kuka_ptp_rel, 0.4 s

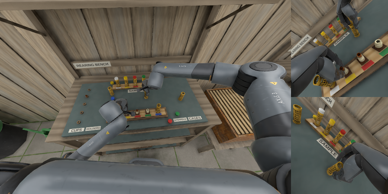R joints 80 41 -88 89 -126 50 -117, 575 24 85, 0 0 -100, 95 32 0, 34, tips 17 21 123, 26 72 125, 6 72 125, -13 40 67. L joints -7 34 -39 136 -8 -84 53, 418 149 74, 0 -1 -100, -100 -9 0, 2, tips 17 -33 123, 25 -59 125, 6 -44 68, -13 -41 60. Torso joints 734. Base. Head 3 53. Camera 124 4 621, 60 3 -80, 5 -100 0

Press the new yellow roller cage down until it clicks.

R: PTP_REL {A1 -0.03, A2 0.00, A3 -0.01, A4 -0.10, A5 0.06, A6 -0.08, A7 -0.10}
R: GRIP(34.6)
L: PTP_REL {A1 5.46, A2 -2.00, A3 2.75, A4 3.67, A5 4.31, A6 -8.88, A7 -2.54}
L: GRIP(16.1)
L: SET_thumb({thumb_x -0.1, thumb_y 8.5, thumb_z 0.1})
L: SET_index({index_x 1.2, index_y -10.9, index_z 0.1})
L: SET_middle({middle_x 0.0, middle_y 0.5, middle_z 3.4})
L: SET_ring({ring_x 0.2, ring_y 0.8, ring_z 3.1})
